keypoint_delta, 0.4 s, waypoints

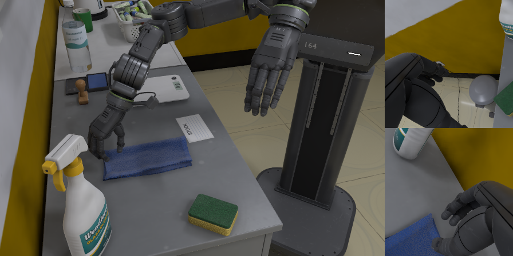R -193 555 656, 3 100 1, -72 3 -70, 26, tips 13 20 105, 18 59 106, 3 59 105, -11 59 102, -23 61 92. L 121 319 537, 0 100 0, 49 0 87, 81, tips 13 10 103, 18 -89 104, 3 -90 105, -11 -90 102, -24 -88 86. Camera 622, 0 59 81, 100 0 0

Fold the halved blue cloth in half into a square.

R500501507512499479498500521t500500500i500499500m500500500r500500500l500501500 L500500500500500500500500500
